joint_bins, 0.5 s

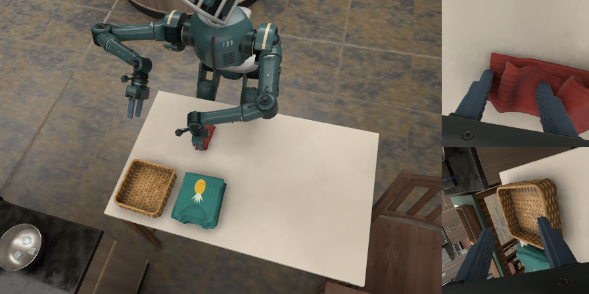R joints 114 62 -98 127 60 -78 -17, 502 -246 242, 76 -7 -64, -64 5 -77, 50. L joints 89 14 -99 87 -89 81 -5, 454 7 15, -3 0 -100, -98 -20 3, 50. Torso joints 306. Base. Camera 1118 411 1407, -42 -20 -88, -28 96 -8

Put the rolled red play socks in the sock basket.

128 128 128 128 128 128 128 117 128 129 128 133 127 128 133 92 128 128 128 128
